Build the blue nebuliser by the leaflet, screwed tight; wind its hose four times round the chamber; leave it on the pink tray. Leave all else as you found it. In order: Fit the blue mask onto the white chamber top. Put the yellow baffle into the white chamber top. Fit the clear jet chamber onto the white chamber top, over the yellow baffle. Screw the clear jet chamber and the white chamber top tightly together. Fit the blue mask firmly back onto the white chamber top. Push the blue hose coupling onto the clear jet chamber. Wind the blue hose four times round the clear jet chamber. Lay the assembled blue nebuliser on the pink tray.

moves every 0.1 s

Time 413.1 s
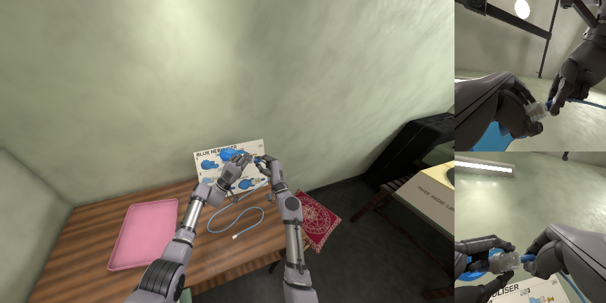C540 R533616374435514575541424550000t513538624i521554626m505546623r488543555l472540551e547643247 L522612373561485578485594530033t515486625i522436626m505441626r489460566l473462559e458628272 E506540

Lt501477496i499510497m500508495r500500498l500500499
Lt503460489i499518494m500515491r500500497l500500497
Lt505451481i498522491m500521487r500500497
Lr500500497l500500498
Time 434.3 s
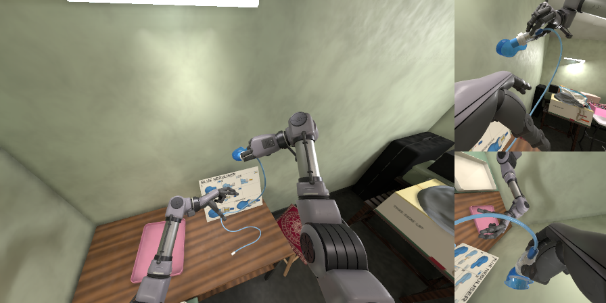C540 R526603363469579553408491461027t515529624i523572625m505571625r488543556l472540551e554588274 L504656337585548478456539419096t515512623i526394624m505394625r489460566l473462559e446647248 E506540

R503478500487517491500 L502528492471492503500
R503480500489516492500 L501526492474491503500
R502486500493510495500 L501517495483494502500
R501495500497504498500
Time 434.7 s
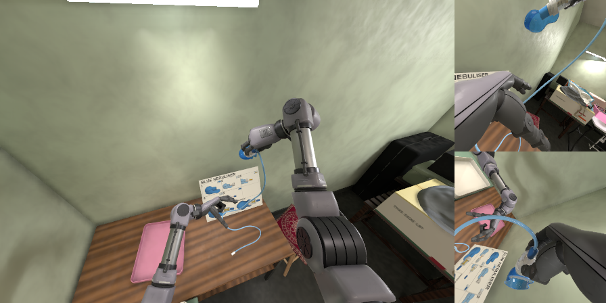C540 R527597363486587546402495479027t515529624i523572625m505571625r488543556l472540551e550582274 L505665334586543472464511407096t515512623i526394624m505394625r489460566l473462559e449649244 E506540

hold
L500500500
hold
hold
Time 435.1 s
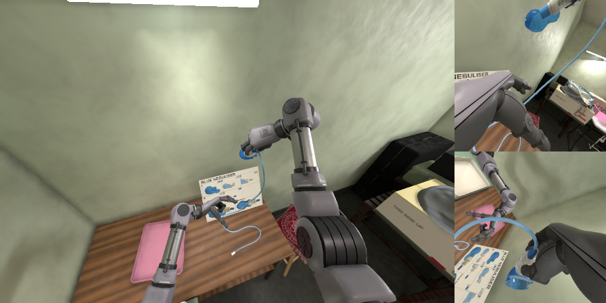C540 R527597363486588546402495479027t515529624i523572625m505571625r488543556l472540551e550581274 L505665334586544472464511407096t515512623i526394624m505394625r489460566l473462559e449649244 E506540

hold
hold
hold
hold
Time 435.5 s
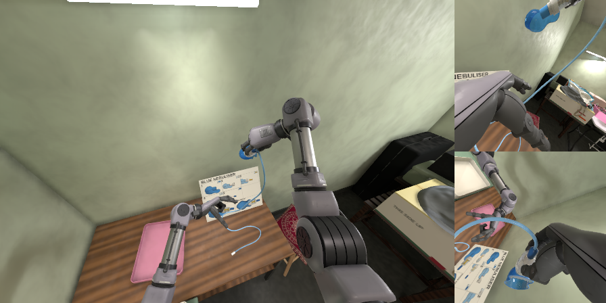C540 R527597363486587546402495479027t515529624i523572625m505571625r488543556l472540551e550581274 L505665334586544472464511407096t515512623i526394624m505394625r489460566l473462559e449649244 E506540

Lr500500502
Lr501503517l501502509
Lr499483545l500496532
Lr497451552l494468547
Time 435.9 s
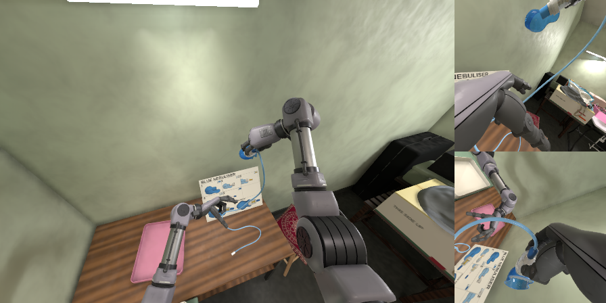C540 R527597363486587546402495479027t515529624i523572625m505571625r488543556l472540551e550581274 L505665334586544472464511407096t515512623i526394624m505394625r489455600l474463582e449649244 E506540

Lr495435535l487436532
Lr496457511l489445512
Lr498480499l494470496
Lr499491498l498492497
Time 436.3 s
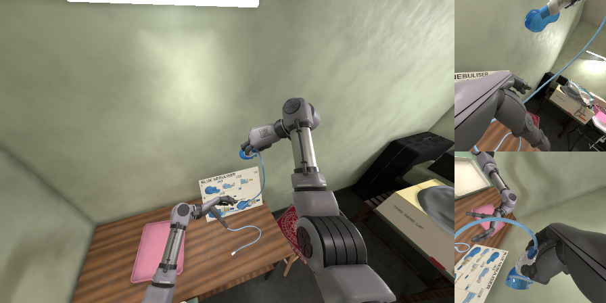C540 R527597363486587546402495479027t515529624i523572625m505571625r488543556l472540551e550581274 L505665334586544472464511407096t515512623i526394624m505394625r484399622l461403606e449649244 E506540

L500503502499498499500t500498501i500502501m500503500r500500499l502509504
L499511510497494497500t500495501i499505501m500506500r501506500l502511503
L499519517496490496500t500491501i499508501m500509500r501510500l502511503
L499522522495488495500t500489501i499509500m500510500r501510500l502508500
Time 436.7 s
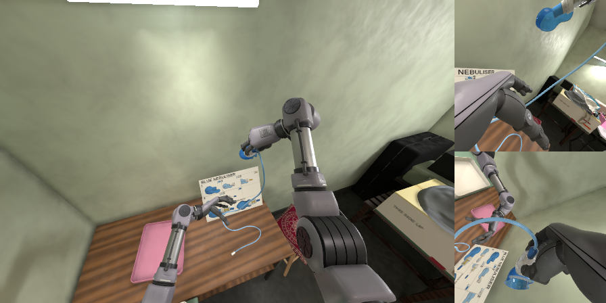C540 R527597363486587546402495479027t515529624i523572625m505571625r488543556l472540551e550581274 L504670339590539479473509404089t515506624i525404627m505401625r485405622l464417611e449649244 E506540

L500522522495487495500t500489501i500505499m500511500r501511500l501507499
L500522522495487495500i500503498m500511500r501511500
L502522520495488495500t499495499i500504499m500511500r501511500l501506499
L504519517496490496500t499494499i499507499m500511500r501511500l501503500
